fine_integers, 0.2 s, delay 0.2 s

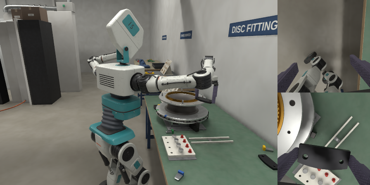R 440 -419 286, 0 0 -100, -14 -99 0, 120. L 305 290 301, 0 0 -100, 85 -53 0, 128. Base. Camera -661 -940 665, 66 70 -28, 73 -68 -1
43967,-41932,28575,31311,-2240,2,11980,30459,29008,30104,-27500,-15179,49,12800,0,0,0

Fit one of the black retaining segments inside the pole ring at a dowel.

44196,-34692,28990,30653,6948,-38,9956,30427,29029,30098,-27509,-15181,50,12800,1,4,3
